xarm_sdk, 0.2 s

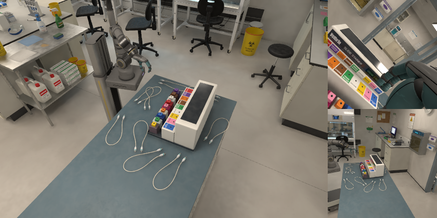R 359 -321 1220, 23 -14 -96, 91 -32 26, 44, tips 13 11 105, 20 67 106, 5 67 105. Base. Camera 717 -1341 1977, -16 67 -72, 98 22 -1
arm.set_servo_cartesian([359.5, -320.9, 1220.4, 164.8, 3.1, 69.9])
arm.set_gripper_position(460)
arm.move_thumb(12.8, 10.9, 104.6)
arm.move_index(19.8, 67.5, 105.7)
arm.move_middle(5.2, 66.9, 105.4)
base.move(0.0, 0.0, 0.0)

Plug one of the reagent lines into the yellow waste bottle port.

arm.set_servo_cartesian([401.2, -399.0, 1221.4, 151.8, 1.8, 54.0])
arm.set_gripper_position(338)
arm.move_thumb(12.8, 16.9, 104.1)
arm.move_index(19.8, 63.5, 105.1)
arm.move_middle(5.2, 63.8, 104.9)
